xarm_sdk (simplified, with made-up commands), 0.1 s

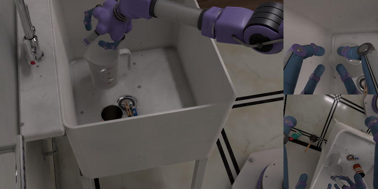R 709 -203 393, 0 0 -100, -20 98 0, 195, tips 0 -110 179, 109 0 179, 0 109 179, -109 0 179. L 865 79 231, 59 -9 -80, -24 -97 -7, 50, tips 0 34 179, 33 0 179, 0 -35 179, -33 0 179. Camera 329 986 1233, 23 -57 -79, -92 -38 1
right.set_servo_cartesian([708.7, -203.4, 393.2, 180.0, 0.0, -168.4])
right.set_gripper_position(850)
right.move_thumb(0.0, -109.6, 178.9)
right.move_index(109.4, 0.0, 179.0)
right.move_middle(0.0, 109.4, 179.0)
right.move_ring(-109.4, 0.0, 179.0)
left.set_servo_cartesian([865.0, 79.1, 230.8, -175.2, -36.3, -17.0])
left.set_gripper_position(217)
left.move_thumb(0.0, 34.3, 179.1)
left.move_index(33.0, 0.2, 179.2)
left.move_middle(0.2, -35.3, 179.1)
left.move_ring(-32.6, 0.3, 179.1)

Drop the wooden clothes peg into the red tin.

right.set_servo_cartesian([708.7, -203.5, 393.2, 180.0, 0.0, -168.4])
left.set_servo_cartesian([856.3, 80.5, 226.8, -179.8, -35.1, -9.8])
left.set_gripper_position(175)
left.move_thumb(0.0, 28.6, 177.0)
left.move_index(22.9, 0.2, 175.8)
left.move_middle(0.2, -26.7, 175.5)
left.move_ring(-23.1, 0.3, 175.6)
